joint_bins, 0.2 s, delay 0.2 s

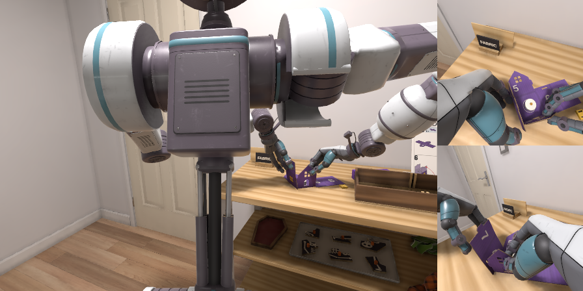R joints -31 108 9 109 26 20 101, 562 -350 76, -12 67 -74, 98 21 3, 0, tips 23 53 151, 30 68 153, 6 71 154. L joints 79 15 -76 109 42 -84 111, 570 -241 98, -26 -52 -81, -89 -19 41, 56, tips 21 -20 153, 29 -96 154, 6 -96 155. Torso joints 479. Base. Camera -515 -57 473, 96 10 -24, 9 -99 -4

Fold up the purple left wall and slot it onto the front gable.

129 133 126 128 129 128 132 0 128 128 128 128 128 128 128 128 128 128 127 128 128 128 128 128 120 128 128 128 129 128 129 128 128 128 128 128 128 128
